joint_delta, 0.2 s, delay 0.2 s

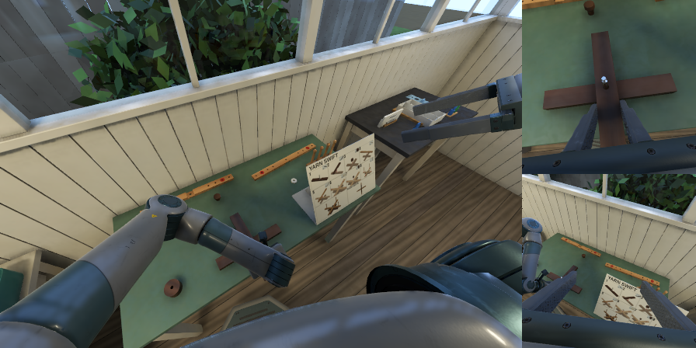R joints -14 64 69 129 -69 96 -4, 383 -467 562, 62 47 -63, 59 -81 -2, 128. L joints 58 -6 -123 109 -148 103 145, 361 -67 44, 49 15 -86, 28 -96 -1, 44. Torso joints 885. Base. Head -16 50. Camera 128 -25 807, 62 -18 -76, -27 -96 0

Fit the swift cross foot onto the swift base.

R500499500501499500499500 L485497478465483470501490 T501 B500500500
